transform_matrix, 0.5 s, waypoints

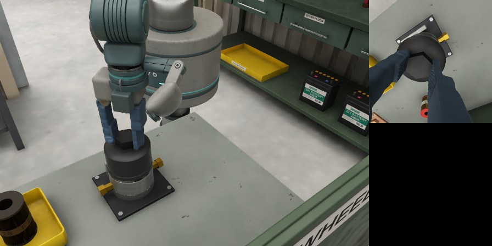R 592 163 145, 1 0 -100, -15 99 0, 38. Base. Camera 998 423 567, -73 -28 -62, -36 93 1
matrix: -0.988 -0.155 0.007 0.592 -0.155 0.988 0.001 0.163 -0.007 0.000 -1.000 0.145; gripper: 0.038
base: 0.000 0.000 0.000

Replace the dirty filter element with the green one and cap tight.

matrix: -0.647 0.763 -0.006 0.609 0.763 0.647 0.001 0.157 0.005 -0.004 -1.000 0.144; gripper: 0.029
